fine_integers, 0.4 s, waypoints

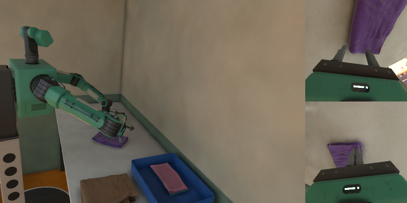R 565 -242 67, 16 15 -97, -73 -65 -22, 3. L 541 0 63, -19 -17 -97, -73 -63 25, 64. Base. Camera -205 -1481 889, 61 73 -32, 79 -61 11
56471,-24183,6679,-26732,12051,-1304,333,54110,42,6336,26388,-12131,-1523,6380,0,0,0

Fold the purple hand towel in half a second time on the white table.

56667,-24025,4975,-28318,12773,-97,667,54098,48,6347,26382,-12129,-1516,6380,-2,0,-3
